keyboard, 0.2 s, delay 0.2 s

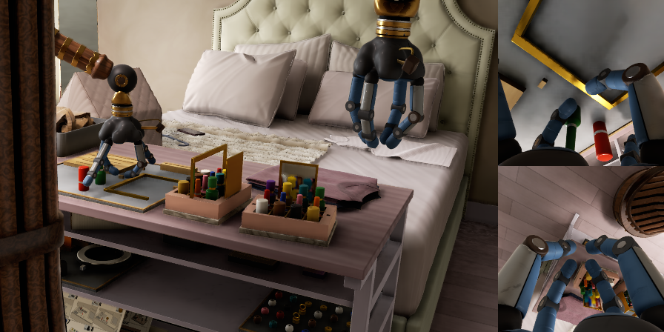R 255 227 1096, 0 100 0, -77 0 64, 27, tips 0 -24 179, 24 0 179, 0 23 179, -23 0 179. L -338 518 1709, 0 100 0, 88 0 -47, 25, tips 0 22 163, 146 0 157, 0 -22 163, -144 0 160. Base. Camera 553, 2 26 96, 100 -6 0

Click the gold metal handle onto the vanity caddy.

L> f10 x1
